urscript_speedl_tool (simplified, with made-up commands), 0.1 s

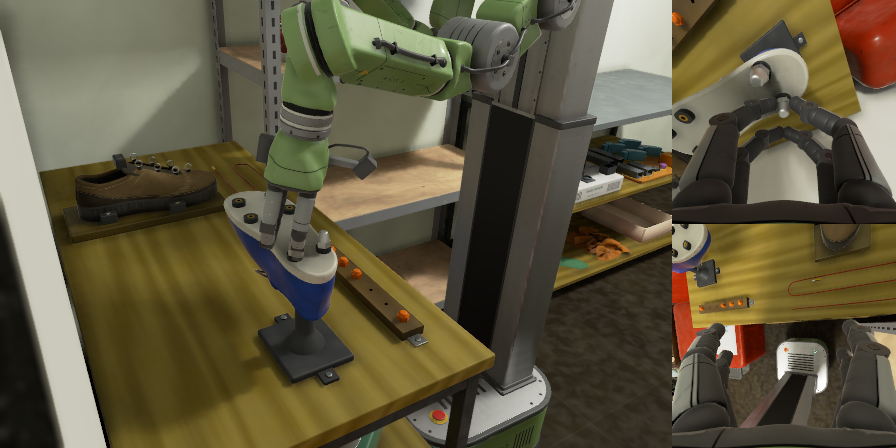R -28 269 1167, -18 87 -45, -44 34 83, 126, tips 18 -74 147, 18 74 147, -18 74 147, -18 -74 147. L -59 344 601, -18 98 1, -7 0 -100, 11, tips 20 12 146, 18 -14 146, -18 -5 143, -18 6 143. Base. Camera 538, 1 47 88, 100 -2 0

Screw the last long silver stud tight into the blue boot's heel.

right: speedl(in_tool([0.000, 0.000, 0.000, 0.00, 0.00, 0.00]), a=5)
right: rq_move(0)
right: set_thumb([0.000, 0.000, 0.000])
right: set_index([0.000, 0.000, 0.000])
right: set_middle([0.000, 0.000, 0.000])
right: set_ring([0.000, 0.000, 0.000])
left: speedl(in_tool([0.000, 0.000, 0.000, 0.00, 0.00, 0.00]), a=5)
left: rq_move(230)
left: set_thumb([0.000, 0.000, 0.000])
left: set_index([0.000, 0.000, 0.000])
left: set_middle([0.000, 0.000, 0.000])
left: set_ring([0.000, 0.000, 0.000])
set_base([0.000, 0.000, 0.00])
